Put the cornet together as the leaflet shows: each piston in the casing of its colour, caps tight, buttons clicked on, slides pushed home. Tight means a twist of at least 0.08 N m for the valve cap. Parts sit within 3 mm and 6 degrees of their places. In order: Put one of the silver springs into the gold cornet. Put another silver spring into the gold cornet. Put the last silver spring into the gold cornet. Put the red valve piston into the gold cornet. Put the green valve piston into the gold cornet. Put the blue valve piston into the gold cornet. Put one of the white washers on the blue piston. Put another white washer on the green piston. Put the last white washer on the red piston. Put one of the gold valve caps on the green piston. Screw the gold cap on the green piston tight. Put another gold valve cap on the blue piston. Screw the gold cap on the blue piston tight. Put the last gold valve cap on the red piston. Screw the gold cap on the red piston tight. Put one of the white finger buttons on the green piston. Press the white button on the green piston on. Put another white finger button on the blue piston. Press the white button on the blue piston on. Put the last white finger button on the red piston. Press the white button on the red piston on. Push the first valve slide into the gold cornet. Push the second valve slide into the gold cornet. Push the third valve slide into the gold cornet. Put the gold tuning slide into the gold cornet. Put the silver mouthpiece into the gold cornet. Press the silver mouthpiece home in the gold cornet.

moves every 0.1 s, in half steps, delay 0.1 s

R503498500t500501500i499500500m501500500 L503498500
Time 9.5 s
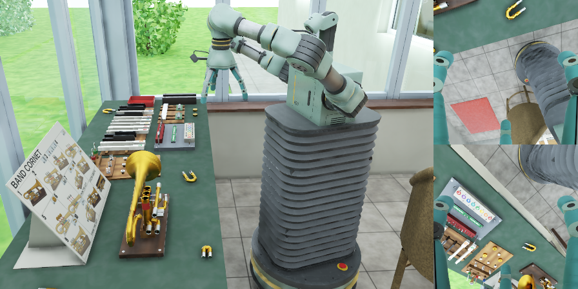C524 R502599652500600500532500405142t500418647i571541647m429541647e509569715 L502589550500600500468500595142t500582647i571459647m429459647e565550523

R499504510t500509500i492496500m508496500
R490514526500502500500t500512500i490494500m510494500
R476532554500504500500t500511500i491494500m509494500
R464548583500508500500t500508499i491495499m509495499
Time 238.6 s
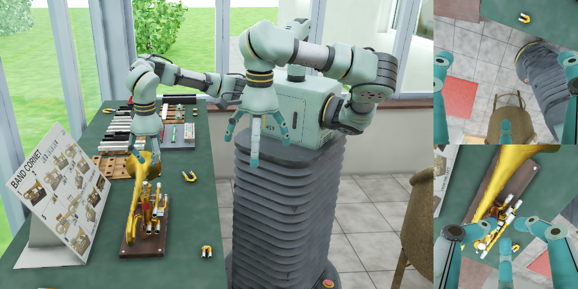C524 R451625498501600500599499513027t500478647i519511646m481511647e442573569 L526589449500600500420500560142t500582647i571459647m429459647e593549463

B488487570
B488488566
B490490557
B492492544
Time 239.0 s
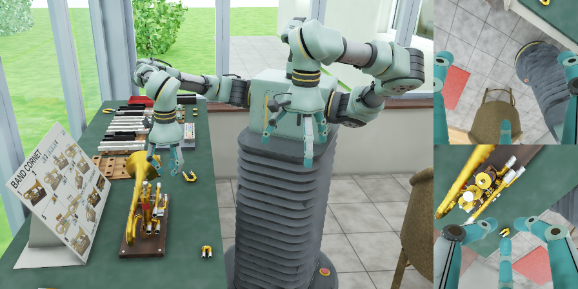C524 R467625483500600500595499533027t500478647i519511646m481511647e445573550 L551589450500600500409500542142t500582647i571459647m429459647e614550476

B495495529
hold
hold
hold
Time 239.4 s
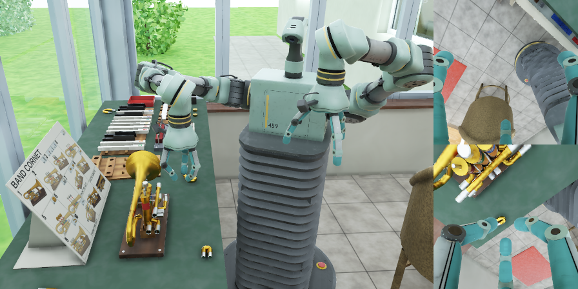C524 R476625477500600500591500541027t500478647i519511646m481511647e447573541 L562589452500600500406500534142t500582647i571459647m429459647e622550484

hold
hold
R499496507
R487496518
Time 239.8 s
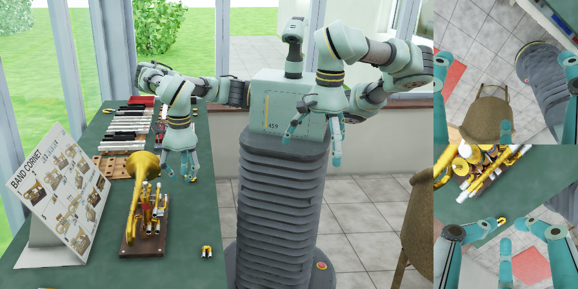C524 R475625477500600500591499541027t500478647i519511646m481511647e447573542 L561589451500600500406500534142t500582647i571459647m429459647e622550484

R468496533500502500500
R441496560500504500500
R422494583500506500500
R403494601500506500500
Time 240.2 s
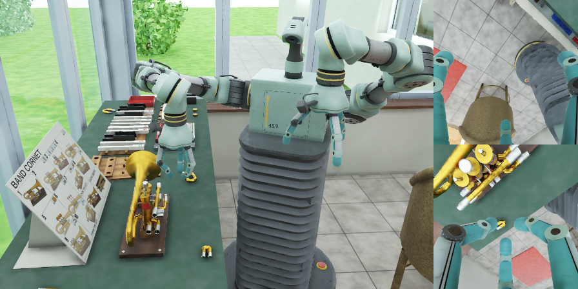C524 R471625481500600500592500540027t500478647i519511646m481511647e444573546 L562589451500600500406500534142t500582647i571459647m429459647e622550484

R394492612500506500500
R390492616500508500500
R390492616500508500500
R390494616502508501500
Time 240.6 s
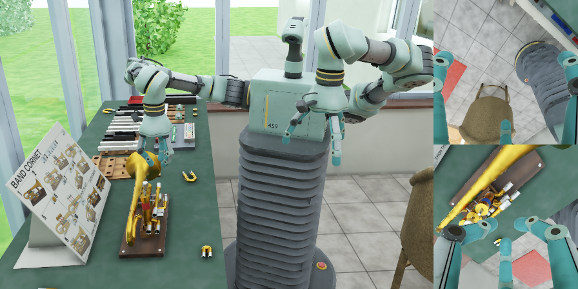C524 R454624499501600500593500537027t500478647i519511646m481511647e433575566 L561589452500600500406500534142t500582647i571459647m429459647e622550484

R391496615502506501500
R390500613502506501500
R391504615502508501500
R391512615502508501500
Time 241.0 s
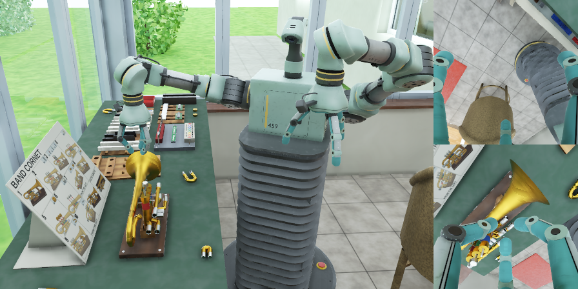C524 R437624515501600500594500533027t500478647i519511646m481511647e427579587 L561589452500600500406500534142t500582647i571459647m429459647e622550484

R391520615500508500500
R392530613500508500500
R394540612502508501500
R396548609502508501500
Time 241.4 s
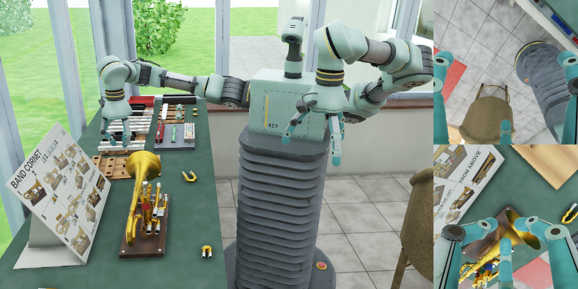C524 R419626534501600499596499529027t500478647i519511646m481511647e426586605 L561589452500600500406500534142t500582647i571459647m429459647e622550484

R398554607502506501500
R399560606502506501500
R399564606502506501500
R399566606502508501500
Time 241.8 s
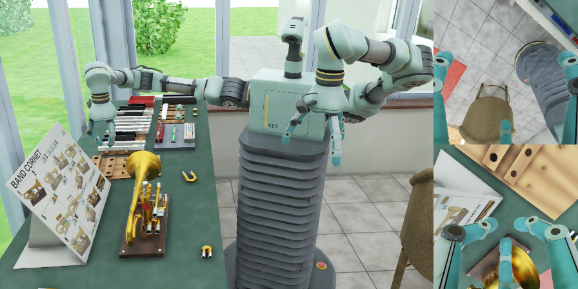C524 R399636554501600500597499524027t500478647i519511646m481511647e426597616 L561589452500600500406500534142t500582647i571459647m429459647e622550483

R399566606500508503500
R402566605500508503500
R403564604500508503500
R406562601
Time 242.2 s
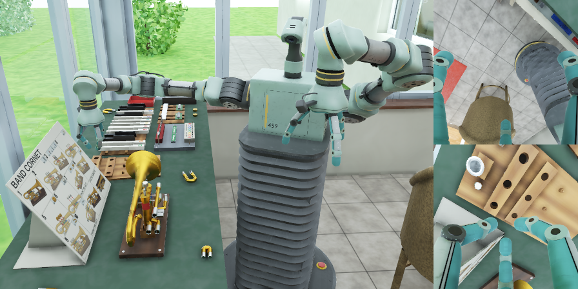C524 R384646569501600500598499521027t500478647i519511646m481511647e428604623 L561589452500600500406500534142t500582647i571459647m429459647e622550483

R412556593500506503500
R427546577
R446534559500504503500
R468518536
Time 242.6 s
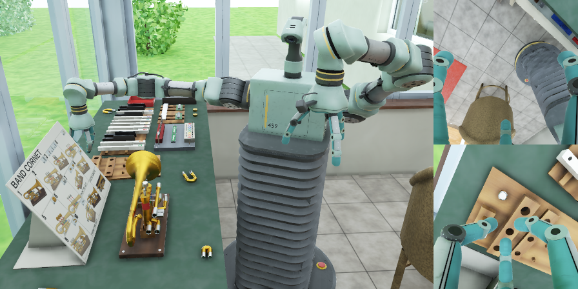C524 R367658587501600500599499517027t500478647i519511646m481511647e428604622 L561589452500600500406500534142t500582647i571459647m429459647e622550483

hold
R498498506
R502496501500502500500
hold
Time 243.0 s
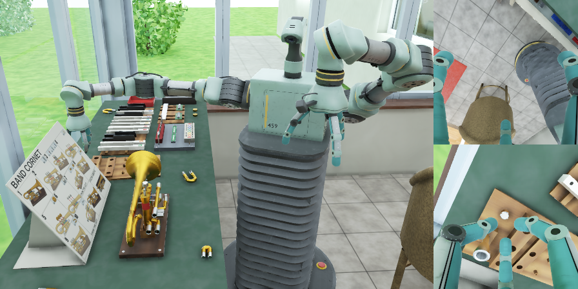C524 R362661592500600500599500516027t500478647i519511646m481511647e427603620 L561589452500600500406500534142t500582647i571459647m429459647e622550483

hold
hold
R504514501
R504532501
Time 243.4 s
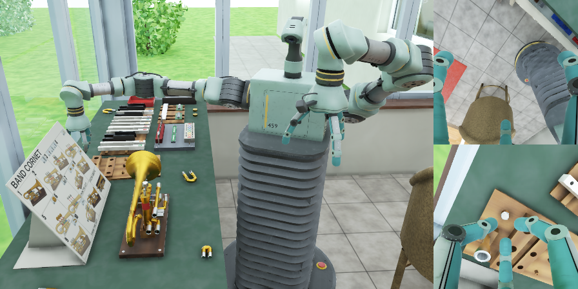C524 R362661592500600500599500515027t500478647i519511646m481511647e427602619 L561589452500600500406500534142t500582647i571459647m429459647e622550483

R504548501
R503552503t500505500i497498500m504498500
R503546503t500506500i496498500m505497500
R503538503t500506500i496498500
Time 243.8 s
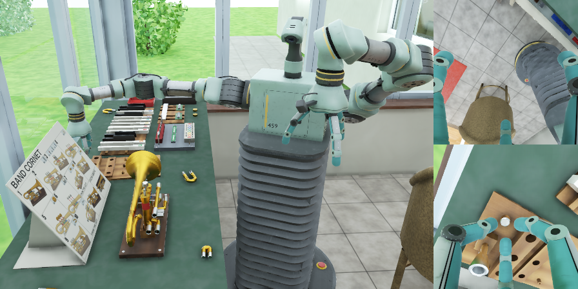C524 R362668591500600500599500515026t500479647i518511646m482510647e427603619 L561589452500600500406500534142t500582647i571459647m429459647e622550483

R504522501t500506500i496497500m505497500
Rt500506500i496497500m505497500
Rt500506499i496497500m505497499
Rt500503498i497498498m504498498
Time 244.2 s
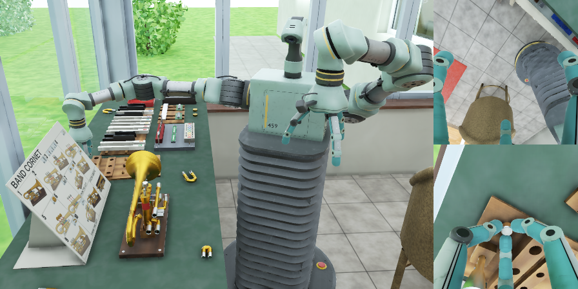C524 R362674591500600500599500515014t500487647i514508647m487507647e427603618 L561589452500600500406500534142t500582647i571459647m429459647e622550483

Rt500506496i492496495m508496495
hold
R503496503i493496496
Rm507496496
